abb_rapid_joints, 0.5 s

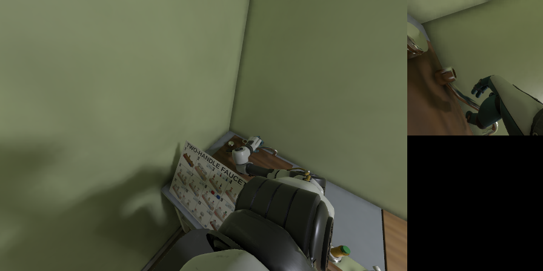R joints -26 51 77 -27 -78 92, 186 -736 60, -37 -65 -67, 34 -76 56, 40, tips 15 19 124, 24 75 125, 6 74 125, -10 41 66, -21 39 59. Torso joints 440. Base. Head -48 42. Camera 46 -69 689, 50 -55 -67, -74 -67 0
MoveAbsJ [-26.2,51.0,77.4,-27.3,-78.5,92.1], vmax, fine, tool0;
g_MoveTo 39.8;
Set_thumb [14.9,19.3,124.0];
Set_index [23.6,74.5,125.0];
Set_middle [6.5,73.9,125.1];
Set_ring [-9.9,40.6,65.8];
Set_little [-20.9,38.8,59.3];
Set_torso [439.8];
Set_base [0.0,0.0,0.0];
Set_head [-48.0,42.0];

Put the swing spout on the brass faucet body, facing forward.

MoveAbsJ [-25.3,50.1,76.1,-28.4,-77.6,92.0], vmax, fine, tool0;
g_MoveTo 31.5;
Set_thumb [14.8,23.3,123.9];
Set_index [23.6,70.5,125.0];
Set_middle [6.5,68.9,125.1];
Set_ring [-10.0,40.6,66.0];
Set_little [-21.4,39.7,59.0];
Set_head [-47.8,42.0];
